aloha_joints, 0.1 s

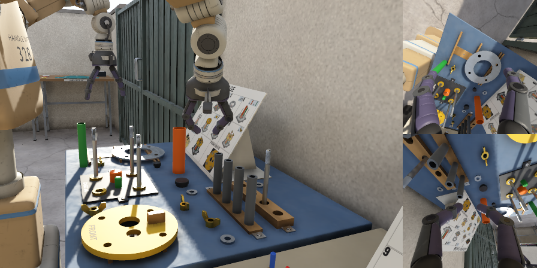R joints 113 39 -122 97 -40 18 -1, 480 -192 196, 20 45 -87, -90 43 1, 26, tips 0 -22 146, 0 21 147. L joints 131 46 -122 131 -71 20 21, 306 299 221, 0 0 -100, 86 50 0, 126, tips 0 75 146, 0 -74 147. Torso joints 548. Base. Camera 182 -869 367, 38 89 -24, 92 -38 3
[2.294, 0.801, -2.127, 2.284, -1.246, 0.347, 0.360, 1.00, 0.000, 0.075, 0.146, 0.000, -0.074, 0.147, 1.972, 0.685, -2.134, 1.687, -0.694, 0.313, -0.012, 0.21, 0.000, -0.022, 0.146, 0.000, 0.021, 0.147, 0.548, 0.000, 0.000, 0.000]

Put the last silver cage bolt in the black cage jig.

[2.294, 0.801, -2.127, 2.284, -1.247, 0.347, 0.360, 1.00, 0.000, 0.075, 0.146, 0.000, -0.074, 0.147, 1.946, 0.633, -2.168, 1.468, -0.674, 0.354, 0.036, 0.21, 0.000, -0.022, 0.146, 0.000, 0.021, 0.147, 0.548, 0.000, 0.000, 0.000]
